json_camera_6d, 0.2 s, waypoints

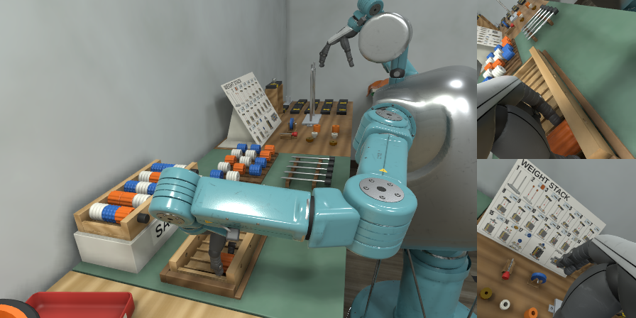R 379 -369 1195, 7 93 37, -80 -18 58, 96, tips 15 -12 123, 21 106 124, 4 106 125. L -27 196 606, 7 92 38, -34 38 -86, 28, tips 15 -18 124, 16 -77 126, 6 -44 70. Base. Camera 447, -7 -93 -37
{"right": {"position": [0.379, -0.369, 1.195], "rotation": [-0.599, 0.337, -0.727, -0.798, -0.175, 0.576], "gripper": 0.096, "thumb": [0.015, -0.012, 0.123], "index": [0.021, 0.106, 0.124], "middle": [0.004, 0.106, 0.125]}, "left": {"position": [-0.027, 0.196, 0.606], "rotation": [0.938, 0.071, -0.338, -0.339, 0.376, -0.862], "gripper": 0.028, "thumb": [0.015, -0.018, 0.124], "index": [0.016, -0.077, 0.126], "middle": [0.006, -0.044, 0.070]}, "base": [0.000, 0.000, 0.000]}

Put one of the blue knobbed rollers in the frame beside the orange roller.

{"right": {"position": [0.379, -0.369, 1.196], "rotation": [-0.599, 0.337, -0.726, -0.798, -0.176, 0.577], "gripper": 0.096, "thumb": [0.015, -0.012, 0.123], "index": [0.021, 0.106, 0.124], "middle": [0.004, 0.106, 0.125]}, "left": {"position": [-0.028, 0.181, 0.601], "rotation": [0.938, 0.070, -0.339, -0.339, 0.379, -0.861], "gripper": 0.029, "thumb": [0.016, -0.017, 0.124], "index": [0.016, -0.077, 0.126], "middle": [0.006, -0.044, 0.073]}, "base": [0.000, 0.000, 0.000]}
